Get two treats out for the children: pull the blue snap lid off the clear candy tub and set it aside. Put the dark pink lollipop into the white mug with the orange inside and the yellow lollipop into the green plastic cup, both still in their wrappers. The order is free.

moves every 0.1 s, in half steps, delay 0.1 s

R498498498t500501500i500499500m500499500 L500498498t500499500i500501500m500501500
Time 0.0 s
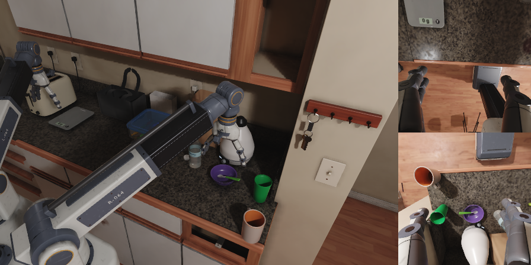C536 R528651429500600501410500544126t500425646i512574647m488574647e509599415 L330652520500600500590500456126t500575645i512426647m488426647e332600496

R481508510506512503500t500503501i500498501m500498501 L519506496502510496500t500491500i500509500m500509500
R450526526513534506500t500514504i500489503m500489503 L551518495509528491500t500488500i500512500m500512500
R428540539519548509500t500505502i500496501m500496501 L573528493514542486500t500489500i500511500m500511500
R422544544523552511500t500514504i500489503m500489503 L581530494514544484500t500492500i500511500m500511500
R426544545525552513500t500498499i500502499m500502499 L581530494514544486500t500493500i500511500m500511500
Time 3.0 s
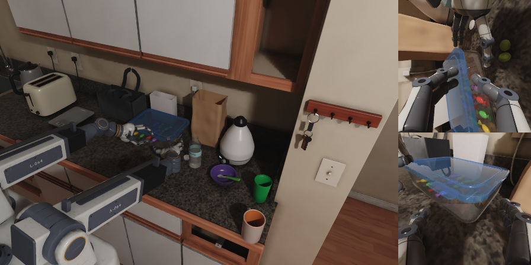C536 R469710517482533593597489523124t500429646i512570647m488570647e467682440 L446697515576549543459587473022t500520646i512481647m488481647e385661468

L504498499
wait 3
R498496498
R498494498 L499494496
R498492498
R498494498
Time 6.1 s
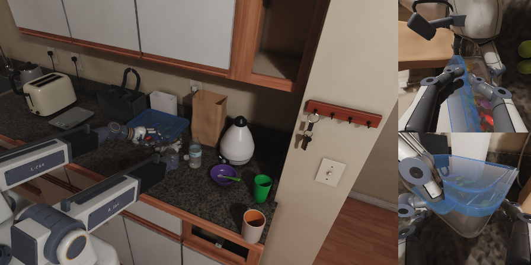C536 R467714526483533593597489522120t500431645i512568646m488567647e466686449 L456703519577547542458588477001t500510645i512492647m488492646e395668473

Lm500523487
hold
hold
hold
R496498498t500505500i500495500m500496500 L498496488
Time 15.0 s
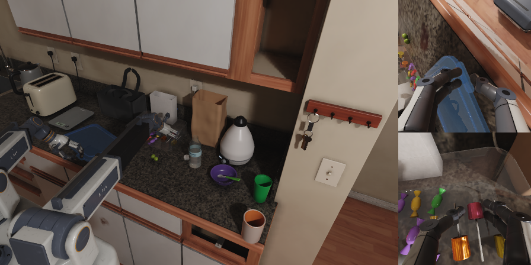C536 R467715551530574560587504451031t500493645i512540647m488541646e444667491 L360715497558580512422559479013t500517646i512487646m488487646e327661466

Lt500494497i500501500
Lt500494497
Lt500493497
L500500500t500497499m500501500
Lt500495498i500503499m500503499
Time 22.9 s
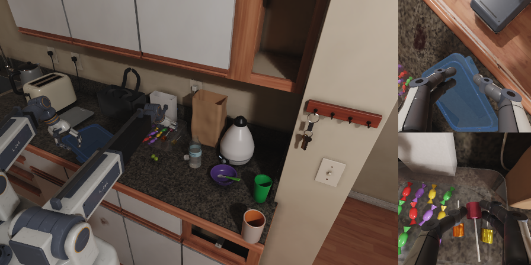C536 R465700547519578560596498472022t500496643i512533647m488537647e447652486 L358699497533594505409533476030t500524645i512477647m488477647e338642469

R522444408487478488500i500497500
R529456397484472486500t500503499i500497500m500497500
R534464391482470484500
R534466390482468484500
R538470390482468484500
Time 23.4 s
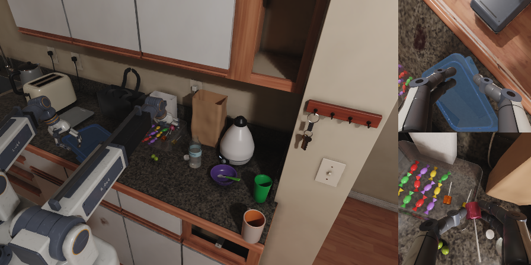C536 R470686524517582554599485492021t500496642i512532647m488536647e452638467 L358699497533594505409533476030t500524645i512477647m488477647e338642469

R542470391482468486500
R544472393482466486500
R546474393482466486500
R548478393482466486500
R550478394481464488500
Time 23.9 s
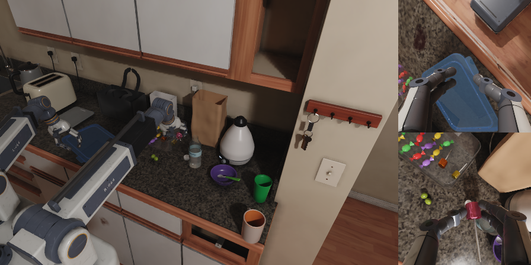C536 R481679496514588546593473524021t500496643i512532647m488536647e461630446 L358699497533594505409533476030t500524645i512477647m488477647e338642469

R554480396481464490500
R556482398481464490500
R559486399481464490500
R559488399481462490500
R563490399483462490500
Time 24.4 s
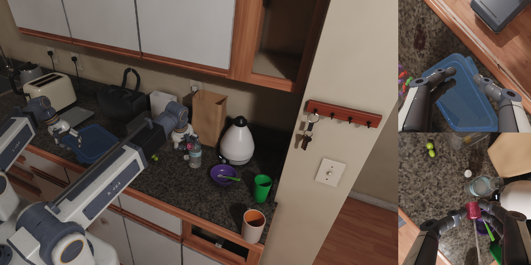C536 R494675470510593536577470556021t500496643i512532647m488536647e473624428 L358699497533594505409533476030t500524645i512477647m488477647e338642469

R565492402483462492500
R567494402483462494500
R569496404483462494500
R571498404483462494500
R573500407485460494500
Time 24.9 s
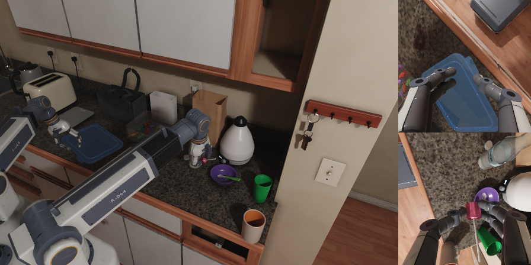C536 R511674445507597525552475582021t500496643i512532647m488536647e488621413 L358699497533594505409533476030t500524645i512477647m488477647e338642469

R574504409484460496500
R576506411484460496500
R578508413484462498500
R579510416486462498500
R583512418488462498500
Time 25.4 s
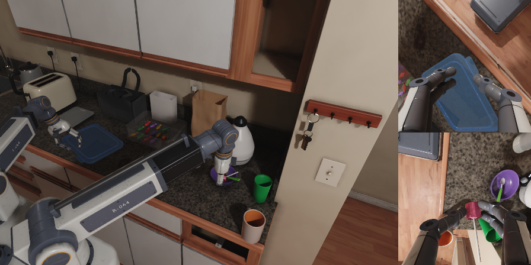C536 R530676421503599514520486597021t500496643i512532647m488536647e506621401 L358699497533594505409533476030t500524645i512477647m488477647e338642469

R583514420488462498500
R585516420486462500500
R582520424486462500500
R569532436490468501500
R548542454494478499500
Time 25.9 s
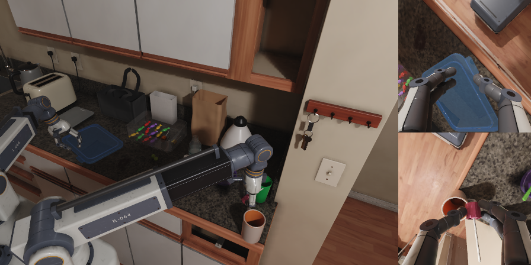C536 R551680401500600503486497599021t500496643i512532647m488536647e528624390 L358699497533594505409533476030t500524645i512477647m488477647e338642469

R523532475496488499500
R507512491
hold
hold
hold
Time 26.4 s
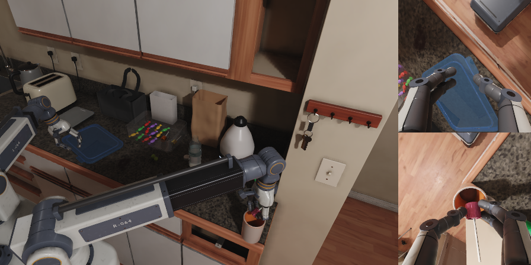C536 R558687394500600500476500597021t500496643i512532647m488536647e534629387 L358699497533594505409533476030t500524645i512477647m488477647e338642469

hold
hold
R496496501
hold
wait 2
R501512496
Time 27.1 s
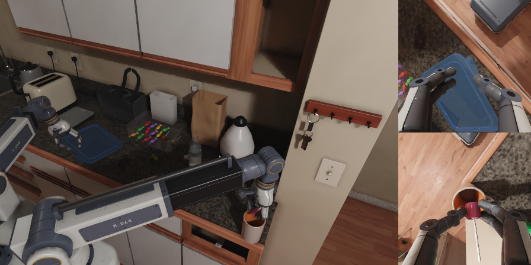C536 R557686395500600500476500597021t500496643i512532647m488536647e534629387 L358699497533594505409533476030t500524645i512477647m488477647e338642469

R501526494
R501534494
R501530494
R499518496
hold
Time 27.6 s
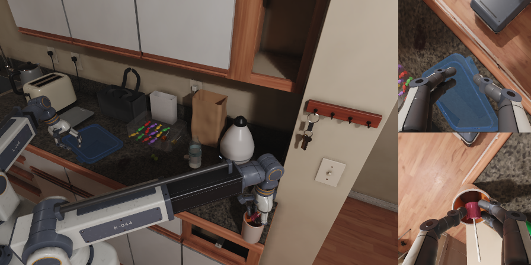C536 R558693394500600500476500597021t500496643i512532647m488536647e534634387 L358699497533594505409533476030t500524645i512477647m488477647e338642469

hold
hold
Rt500497501i500507500m500506500
Rt500496502m500507500
Rt500495502i500507500m500507500
Rt500498502i500506500
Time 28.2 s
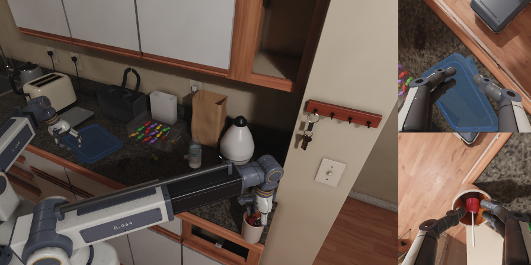C536 R558694394500600500476500597028t500493644i512537647m488540647e534635386 L358699497533594505409533476030t500524645i512477647m488477647e338642469

Rt500501500i500503500
hold
Ri500502500m500500499
Ri500501500m500499499
hold
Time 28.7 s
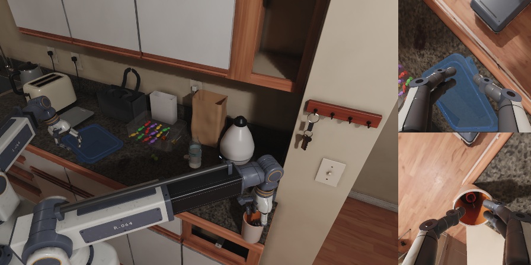C536 R558694394500600500476500597031t500493644i512540647m488542647e534635386 L358699497533594505409533476030t500524645i512477647m488477647e338642469

Rm500499500
hold
Ri500502500
R498492502t500486501i500485499m500486500
R490462515500496498500t500479501i500482499
R476434531502490498500i500483499m500488500
R449436550504476497500i500495500
R425458563504466497500i500501500
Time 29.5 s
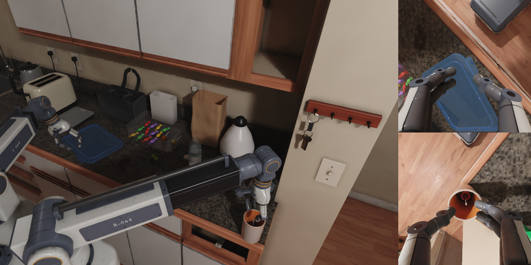C536 R555685398501600501471499596035t500474645i512524646m488528647e532630389 L358699497533594505409533476030t500524645i512477647m488477647e338642469

R414472572504460497500
R414476574506458497500
R416478576507456495500
R415482578507456495500
R419484582507458495500
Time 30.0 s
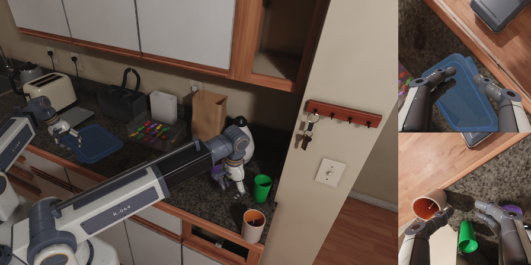C536 R534679417504600506439497579037t500472645i512526646m488527646e512624400 L358699497533594505409533476030t500524645i512477647m488477647e338642469

R421484583507458493500
R424488585507456493500
R424490585507456493500
R428494588505456493500
R430496590505456491500
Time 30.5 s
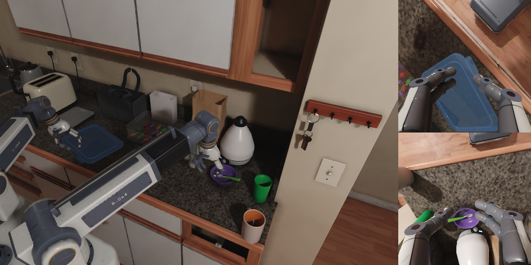C536 R514676439507599513414499551037t500472645i512526646m488527646e493622414 L358699497533594505409533476030t500524645i512477647m488477647e338642469

R432498592505456491500
R433500594506458489500
R435502594506458489500
R439504597506456489500
R441506597506456489500
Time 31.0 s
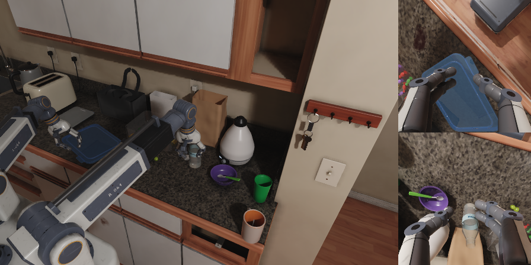C536 R497677464510598520401507515037t500472645i512526646m488527646e478623430 L358699497533594505409533476030t500524645i512477647m488477647e338642469

R443508597504458488500
R447510598504458486500
R451514601504458486500
R453516599504458486500
R455516597504460486500
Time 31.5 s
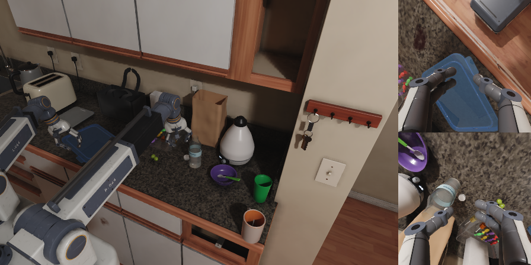C536 R484680490512596526404519478037t500472645i512526646m488527646e466626450 L358699497533594505409533476030t500524645i512477647m488477647e338642469

R459518596504462486500
R462520594504464486500
R466520590502466486500
R471522587502466486500
R473522585502468486500
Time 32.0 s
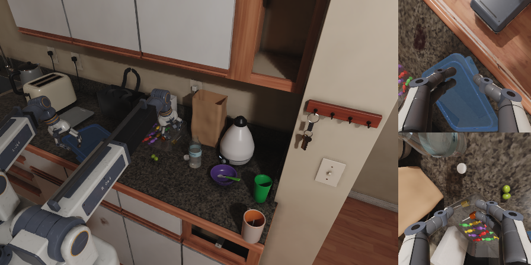C536 R475685514515594532419530449037t500472645i512526646m488527646e458631470 L358699497533594505409533476030t500524645i512477647m488477647e338642469

R475522583504468486500
R475526582502470486500
R479532572502472488500
R486550549501482492500
R495564522501490496500
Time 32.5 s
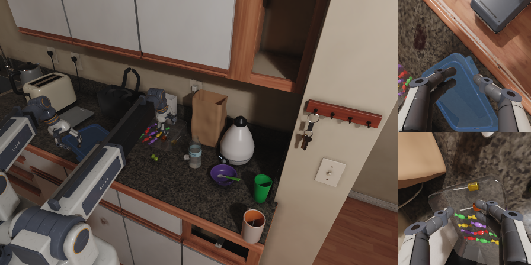C536 R469693535516592536439538430037t500472645i512526646m488527646e452638488 L358699497533594505409533476030t500524645i512477647m488477647e338642469

R499546504
hold
hold
hold
hold
hold
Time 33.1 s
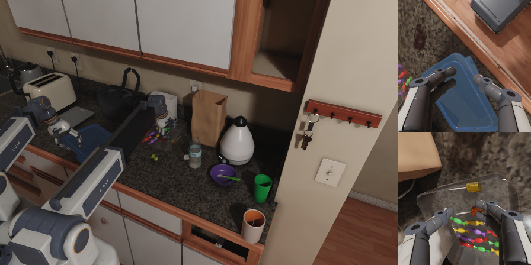C536 R468701537516592537441539429037t500472645i512526646m488527646e452646490 L358699497533594505409533476030t500524645i512477647m488477647e338642469

hold
R502496496
hold
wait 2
R509522493498504500500
R518546486496506499500
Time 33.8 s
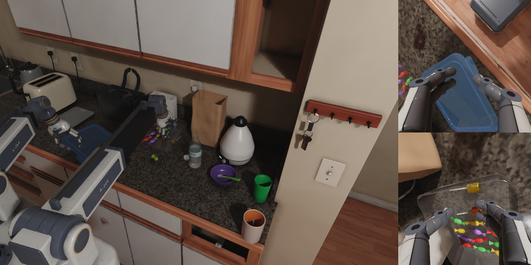C536 R469701537516592537441539429037t500472645i512526646m488527646e452646490 L358699497533594505409533476030t500524645i512477647m488477647e338642469

R518554486496506499500
R509544489
R503538492498500500500
R503532492498500500500
R501520494
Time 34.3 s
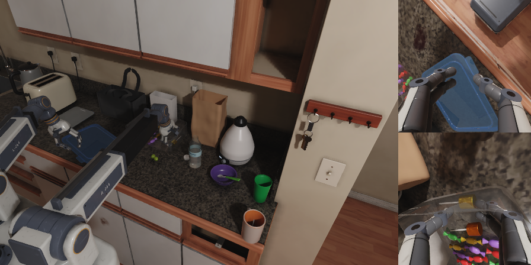C536 R472714534518593533439537430037t500472645i512526646m488527646e454655490 L358699497533594505409533476030t500524645i512477647m488477647e338642469

R501506496
Ri500502501
hold
Rt500504500i500498501m500496500
Ri500497501m500495500
R502500498t500504500i500497501
R502498498t500504500i500497501m500495500
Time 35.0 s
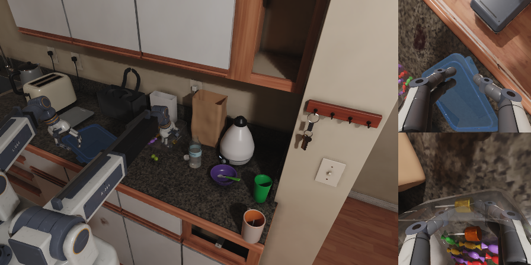C536 R472716534518593533439537430031t500475645i512522646m488524646e454657490 L358699497533594505409533476030t500524645i512477647m488477647e338642469

Rt500504500i500496500m500495500
Rt500499500i500501500
R500498498m500495500
Rm500495500
hold
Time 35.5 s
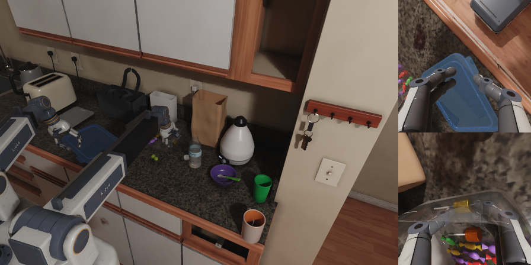C536 R472716534518593533439537430026t500476645i512520646m488517646e454658490 L358699497533594505409533476030t500524645i512477647m488477647e338642469

Rm500495500
Rm500495500
Rm500495500
Rm500495500
Rm500495500
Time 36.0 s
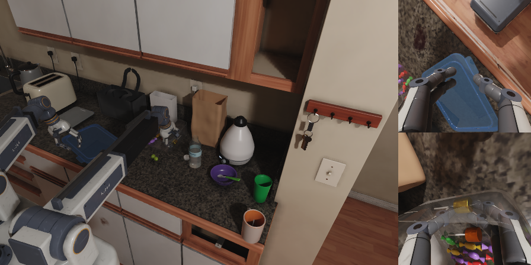C536 R472716534518593533439537430023t500475645i512520646m488510647e454658490 L358699497533594505409533476030t500524645i512477647m488477647e338642469

Rm500495500
Rt500503499i500499500m500499499
Rt500507498i500496499m500497498
R500494498t500510498i500494499m500496498
R498478500t500508498m500496498
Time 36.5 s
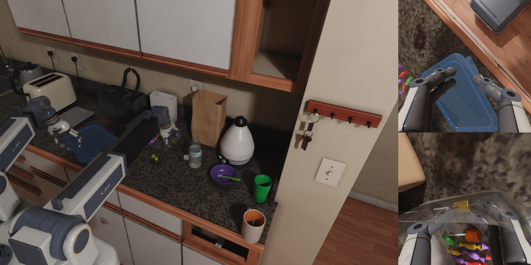C536 R472716534518593533439537430018t500477645i512520646m488505646e454658490 L358699497533594505409533476030t500524645i512477647m488477647e338642469

R496462499i500493498
R496450501i500490497m500497499
R496446501m500498500
R496426499502502500500m500499500
R499408496504504502500t500506498i500490497
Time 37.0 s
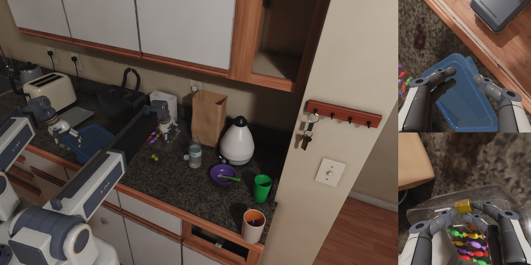C536 R472707534518593533439537430014t500480644i512521646m488501644e454650490 L358699497533594505409533476030t500524645i512477647m488477647e338642469

R517402480507516505500
R539408465513532510500
R557416451514544516500
R563420446516550518500
R568424442516552520500
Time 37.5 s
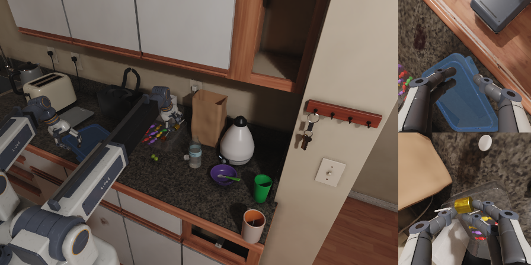C536 R478685529519591537424537446014t500480644i512520646m488501644e458632482 L358699497533594505409533476030t500524645i512477647m488477647e338642469

R568426442518552520500
R572430439518554520500
R573436437518556520500
R577440435519556523500
R577444435519558525500
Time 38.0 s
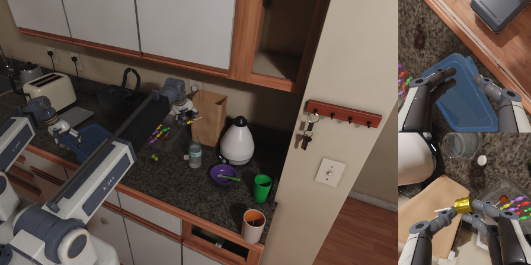C536 R496667514521589541404526493014t500480644i512520646m488501644e472619467 L358699497533594505409533476030t500524645i512477647m488477647e338642469

R579450432521558527500
R579454432521560527500
R582462428522560529500
R584468428522562529500
R586476426524562531500
